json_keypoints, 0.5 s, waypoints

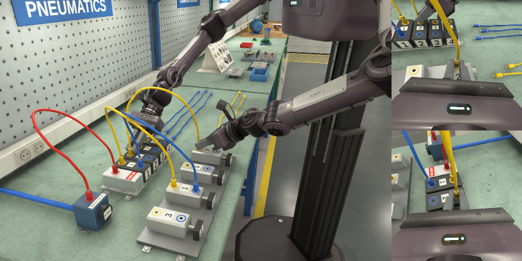R 670 -38 71, 59 54 -60, 68 -73 1, 12. L 455 10 72, 54 -63 -55, -76 -65 0, 12. Base. Camera 729 768 510, -29 -85 -43, -95 32 0
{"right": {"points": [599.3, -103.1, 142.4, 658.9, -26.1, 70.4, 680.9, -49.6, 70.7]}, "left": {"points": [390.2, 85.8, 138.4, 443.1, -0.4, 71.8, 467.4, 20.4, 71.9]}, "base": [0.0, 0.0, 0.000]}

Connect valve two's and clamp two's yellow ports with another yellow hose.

{"right": {"points": [600.0, -102.5, 143.1, 664.3, -29.4, 72.1, 678.2, -44.2, 72.4]}, "left": {"points": [390.5, 86.0, 139.3, 448.1, 3.1, 73.6, 463.4, 16.1, 73.7]}, "base": [-0.1, -0.1, 0.000]}
